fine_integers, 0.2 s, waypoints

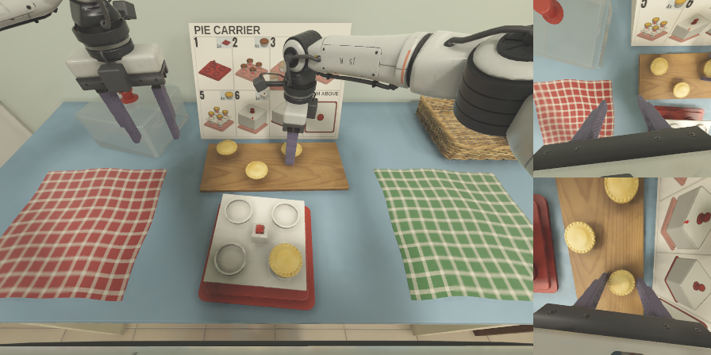R 590 -69 851, 0 0 -100, 98 -18 0, 68. L 512 234 979, 1 0 -100, 14 -99 1, 70. Base. Head 0 52. Camera 145 0 1298, 62 0 -79, 0 -100 0
58950,-6922,85114,-24110,-20094,25,6816,51199,23426,97921,31290,2163,76,6968,0,0,0,-10,9081

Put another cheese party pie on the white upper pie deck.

58960,-6943,85117,-24111,-20096,17,5016,51223,23415,97906,31291,2163,76,6968,1,-2,-1,-33,9082
